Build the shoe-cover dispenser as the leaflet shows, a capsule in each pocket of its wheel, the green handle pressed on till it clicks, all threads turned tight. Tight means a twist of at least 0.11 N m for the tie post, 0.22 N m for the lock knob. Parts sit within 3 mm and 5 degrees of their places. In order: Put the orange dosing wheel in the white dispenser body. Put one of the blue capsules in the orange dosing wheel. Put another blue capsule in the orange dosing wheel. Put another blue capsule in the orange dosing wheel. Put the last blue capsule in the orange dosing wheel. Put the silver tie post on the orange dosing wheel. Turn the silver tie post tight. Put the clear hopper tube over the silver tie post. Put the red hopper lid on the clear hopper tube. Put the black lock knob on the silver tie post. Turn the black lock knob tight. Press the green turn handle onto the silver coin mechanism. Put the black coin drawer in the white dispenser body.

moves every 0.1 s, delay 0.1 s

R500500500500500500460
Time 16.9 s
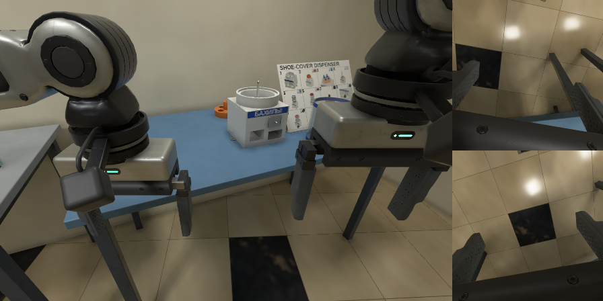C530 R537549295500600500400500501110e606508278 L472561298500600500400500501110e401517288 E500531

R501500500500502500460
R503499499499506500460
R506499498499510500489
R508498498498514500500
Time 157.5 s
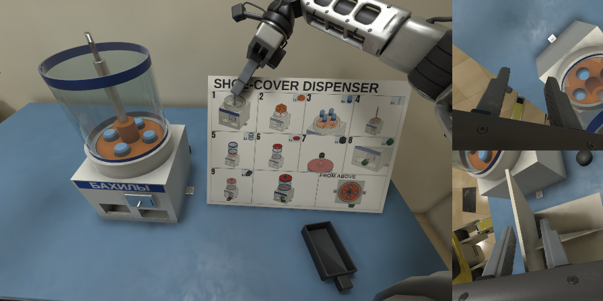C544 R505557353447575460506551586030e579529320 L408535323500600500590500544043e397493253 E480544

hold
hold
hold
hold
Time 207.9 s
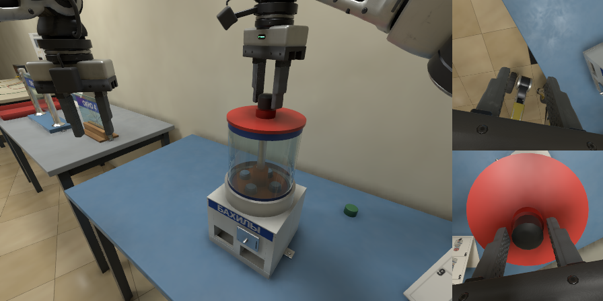C528 R521529352500600500449500586045e561502299 L437541343500600500598500518043e408499279 E496528

R500500500500501500460
R500500500500501500460
hold
R500500500500508500500
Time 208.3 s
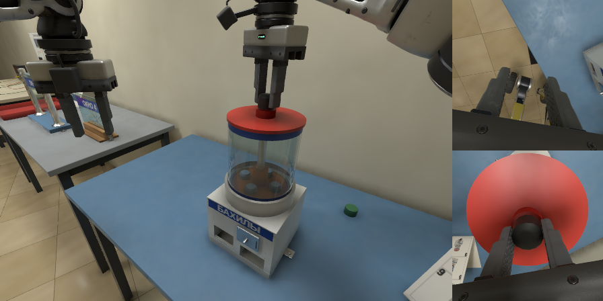C528 R521529352500600500449500586033e561502299 L437541343500600500598500518043e408499279 E496528

R500500500500527500500
R500500500500544500500
R500500500500551500500
R500500500500552500500
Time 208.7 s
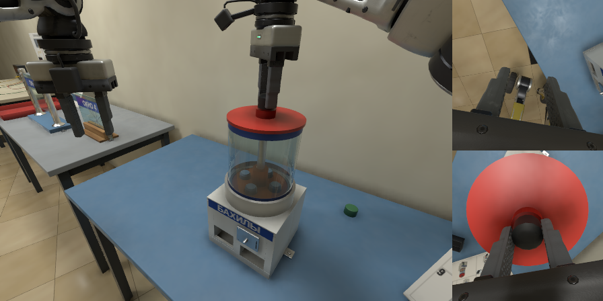C528 R521529352500600500501500600033e561501298 L437541343500600500598500518043e408499279 E496528

R500500500500552500500
R500500500500552500500e500494497
R500500500500552500500
R500500500500552500500
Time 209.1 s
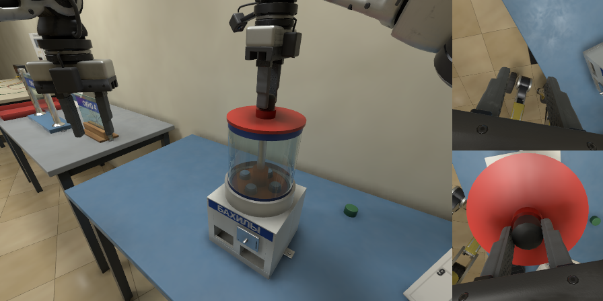C528 R521529352500600500563500578033e561500298 L437541343500600500598500517043e408499279 E496528

R500500501500552500500
R500500501500552500500
R500501501500552500500
R500501501500552500500
